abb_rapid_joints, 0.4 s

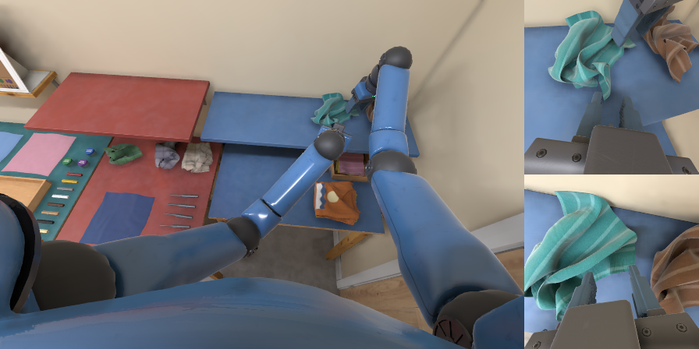R joints 7 54 56 8 -95 -27, 762 -265 1185, 27 10 -96, 38 -93 0, 47. L joints -41 30 84 -17 -62 19, 637 -193 1172, 75 -31 -59, -39 -92 0, 27. Torso joints 844. Base. Camera 97 7 1755, 51 6 -86, 11 -99 0
T_ROB_R: MoveAbsJ [6.7,54.2,55.5,7.8,-94.8,-27.1], vmax, fine, tool0;
T_ROB_R: g_MoveTo 46.8;
T_ROB_L: MoveAbsJ [-41.0,29.7,83.8,-16.7,-61.9,18.9], vmax, fine, tool0;
T_ROB_L: g_MoveTo 26.9;
Set_torso [844.3];
Set_base [0.0,0.0,0.0];

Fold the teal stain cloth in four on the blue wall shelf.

T_ROB_R: MoveAbsJ [6.2,54.3,51.5,7.2,-90.7,-25.4], vmax, fine, tool0;
T_ROB_L: MoveAbsJ [-40.2,32.2,77.4,-16.7,-58.0,19.4], vmax, fine, tool0;
Set_base [-0.1,0.0,0.0];
